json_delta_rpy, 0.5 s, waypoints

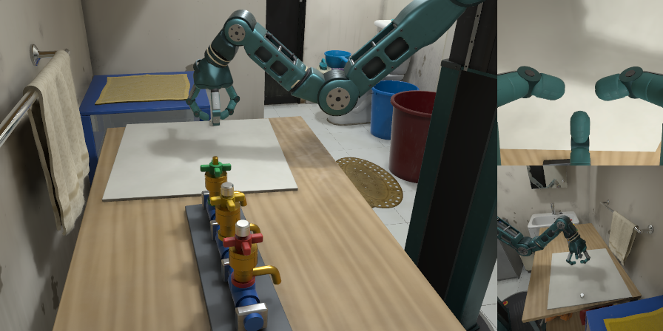R 491 -325 88, 0 1 -100, -60 80 1, 31, tips 0 -24 137, 20 12 136, -21 12 137. Base. Camera 968 602 504, -47 -75 -46, -85 53 0

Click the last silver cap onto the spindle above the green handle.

{"arm": {"position": {"x": -72.8, "y": -156.8, "z": -41.4}, "rotation": {"roll": -0.4, "pitch": -0.1, "yaw": -15.8}, "thumb": {"thumb_x": 0.0, "thumb_y": 0.1, "thumb_z": 0.0}, "index": {"index_x": 0.1, "index_y": 0.1, "index_z": -0.1}, "middle": {"middle_x": 0.1, "middle_y": -0.1, "middle_z": 0.1}}}
